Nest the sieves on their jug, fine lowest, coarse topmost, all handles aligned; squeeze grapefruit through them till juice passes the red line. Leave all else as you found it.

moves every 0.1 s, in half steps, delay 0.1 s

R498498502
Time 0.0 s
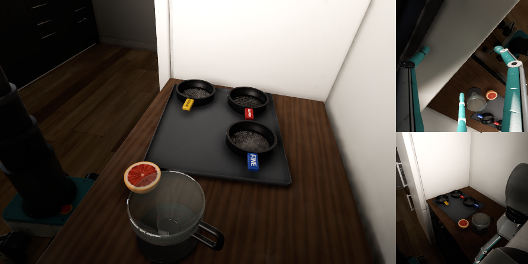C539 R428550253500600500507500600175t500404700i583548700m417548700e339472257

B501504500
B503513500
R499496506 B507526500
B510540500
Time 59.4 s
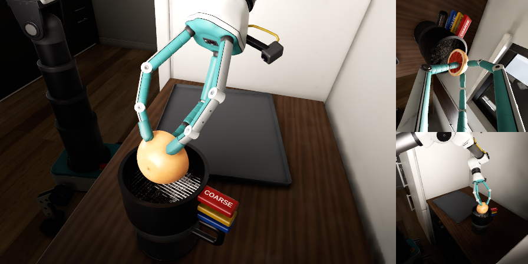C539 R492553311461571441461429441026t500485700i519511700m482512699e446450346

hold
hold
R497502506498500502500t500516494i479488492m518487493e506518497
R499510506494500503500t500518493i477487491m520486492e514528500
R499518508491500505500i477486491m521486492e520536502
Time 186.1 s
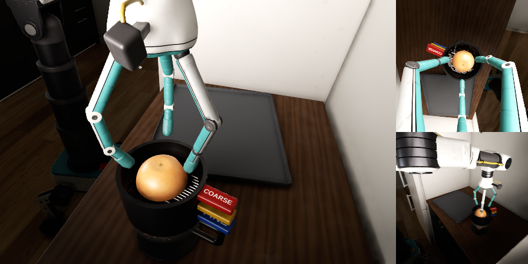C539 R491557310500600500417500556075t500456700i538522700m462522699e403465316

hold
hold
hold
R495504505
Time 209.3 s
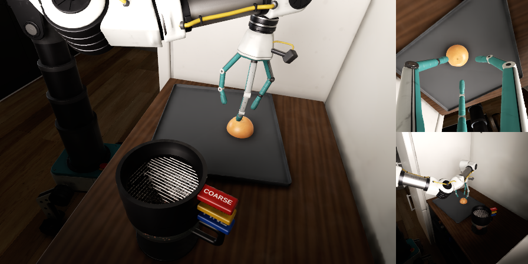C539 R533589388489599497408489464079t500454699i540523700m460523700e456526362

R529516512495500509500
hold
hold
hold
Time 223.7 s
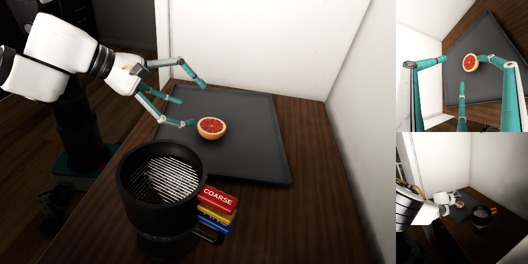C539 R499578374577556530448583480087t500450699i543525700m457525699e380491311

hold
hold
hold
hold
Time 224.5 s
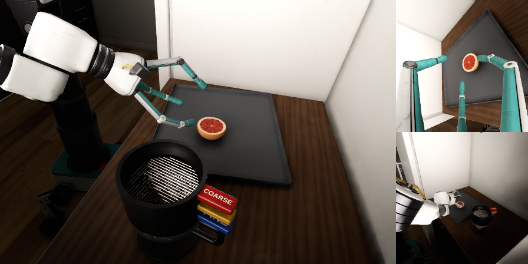C539 R499578374577556529448583480087t500450699i543525700m457525699e380491311

hold
hold
hold
hold
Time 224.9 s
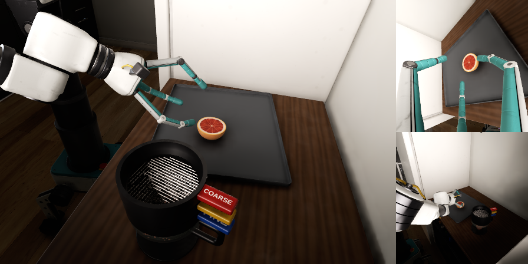C539 R499578374577556529448583480087t500450699i543525700m457525699e380491311

hold
hold
hold
hold
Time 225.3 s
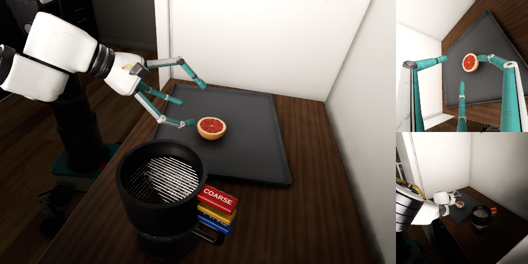C539 R499578374577556529448583480087t500450699i543525700m457525699e380491311

hold
hold
hold
hold
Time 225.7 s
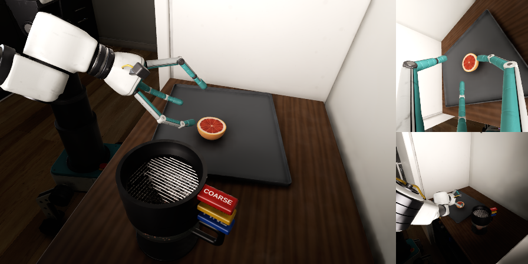C539 R499578374577556529448583480087t500450699i543525700m457525699e380491311

hold
hold
hold
hold
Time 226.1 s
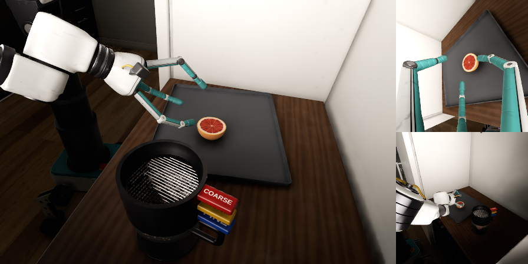C539 R499578374577556529448583480087t500450699i543525700m457525699e380491311

hold
hold
hold
hold
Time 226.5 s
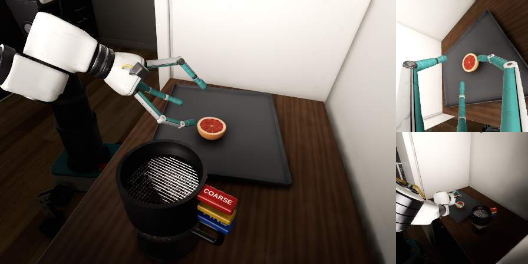C539 R499578374577556529448583480087t500450699i543525700m457525699e380491311

hold
hold
hold
hold
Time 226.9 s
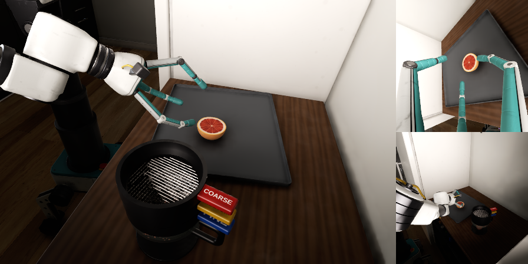C539 R499578374577556529448583480087t500450699i543525700m457525699e380491311

hold
hold
hold
hold
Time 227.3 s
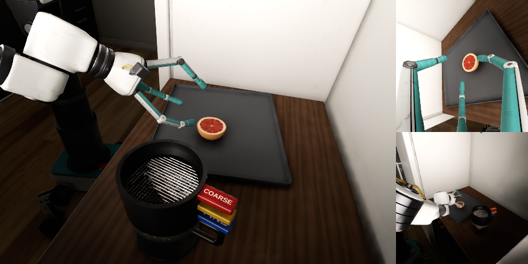C539 R499578374577556529448583480087t500450699i543525700m457525699e380491311

hold
hold
hold
hold
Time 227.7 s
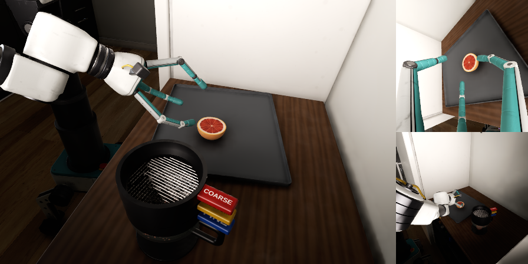C539 R499578374577556529448583480087t500450699i543525700m457525699e380491311

hold
hold
hold
hold
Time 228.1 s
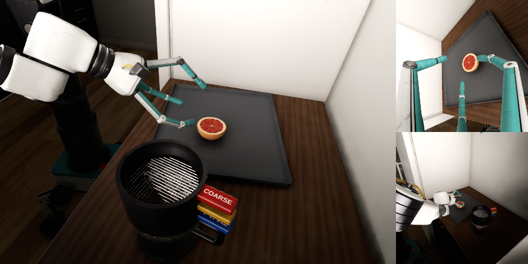C539 R499578374577556529448583480087t500450699i543525700m457525699e380491311

hold
hold
hold
hold
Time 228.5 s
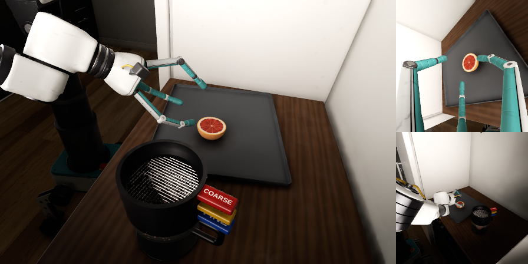C539 R499578374577556529448583480087t500450699i543525700m457525699e380491311

hold
hold
hold
hold
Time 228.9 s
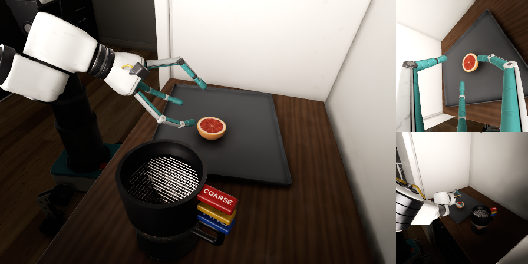C539 R499578374577556529448583480087t500450699i543525700m457525699e380491311

hold
hold
hold
hold
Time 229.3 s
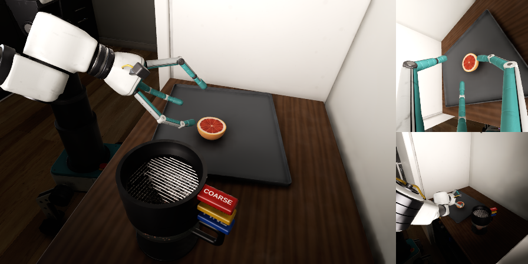C539 R499578374577556529448583480087t500450699i543525700m457525699e380491311

hold
hold
hold
hold
